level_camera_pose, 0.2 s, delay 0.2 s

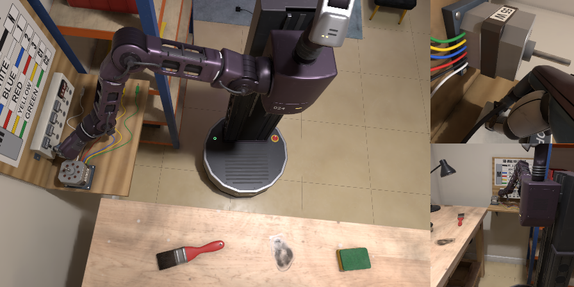R -454 921 286, -85 51 15, -17 0 -99, 0, tips 15 29 105, 14 47 106, 6 38 53, -8 36 47, -19 35 43. Base. Camera 998, 5 94 33, 100 -6 0
R387730321415551515483500401000t500500500i500500500m500500500r500500500l500500500 B500500500

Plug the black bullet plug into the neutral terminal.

R389729321415551515483500401015t499489499i498512498m500499503r500500503l500500502
